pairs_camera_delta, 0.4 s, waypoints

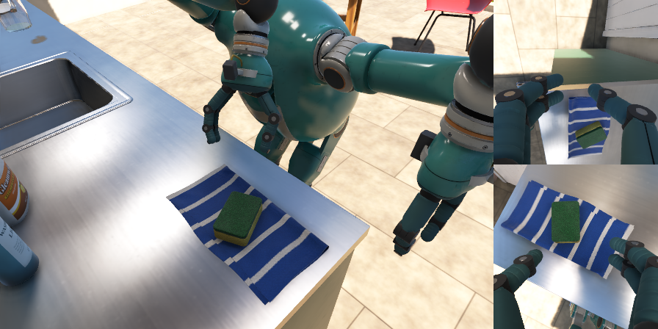R -14 -46 574, -13 96 24, -94 -20 28, 82, tips 0 -50 145, 12 49 146, -12 49 147. L 211 89 401, -7 80 60, -75 35 -56, 30, tips 0 24 146, 12 -23 147, -12 -23 146. Camera 497, -4 -73 -69

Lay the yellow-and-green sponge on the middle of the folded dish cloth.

R: position x=-7 y=-60 z=+29 rotation rx=+0.4 ry=+0.1 rz=+0.0 grip=+1 thumb thumb_x=+0 thumb_y=-1 thumb_z=+0 index index_x=+0 index_y=+0 index_z=+0 middle middle_x=+0 middle_y=+1 middle_z=+0 | L: position x=+0 y=+0 z=+0 rotation rx=-0.2 ry=-0.1 rz=+0.4 grip=+1 thumb thumb_x=+0 thumb_y=+1 thumb_z=+0 index index_x=+0 index_y=+0 index_z=+0 middle middle_x=+0 middle_y=+0 middle_z=+0
